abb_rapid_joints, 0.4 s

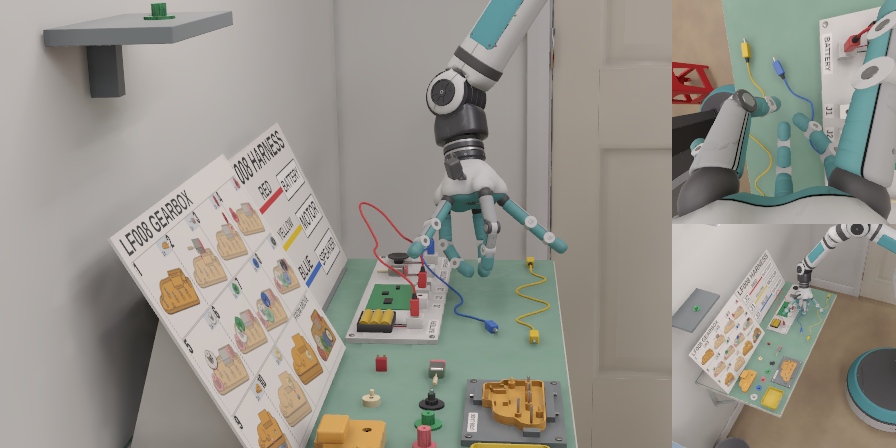R joints 14 59 88 38 48 35, 619 -23 73, -1 47 -88, 18 -86 -47, 24, tips 0 -20 146, 113 -37 129, 11 16 147, -12 16 147, -111 -36 131. Torso joints 778. Camera 1033 1455 521, -14 -96 -24, -99 15 -4
MoveAbsJ [14.3,59.1,87.7,38.1,48.0,35.4], vmax, fine, tool0;
g_MoveTo 23.7;
Set_thumb [0.0,-19.7,146.2];
Set_index [112.7,-36.7,129.3];
Set_middle [11.5,16.0,146.6];
Set_ring [-12.0,16.3,146.9];
Set_little [-111.2,-35.9,130.7];
Set_torso [777.9];

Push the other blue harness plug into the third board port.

MoveAbsJ [12.2,66.0,81.0,46.4,56.7,38.5], vmax, fine, tool0;
g_MoveTo 24.2;
Set_thumb [0.0,-19.1,146.4];
Set_index [112.6,-36.8,129.4];
Set_middle [11.5,15.9,146.6];
Set_ring [-12.0,16.9,146.5];
Set_little [-113.4,-36.6,128.6];
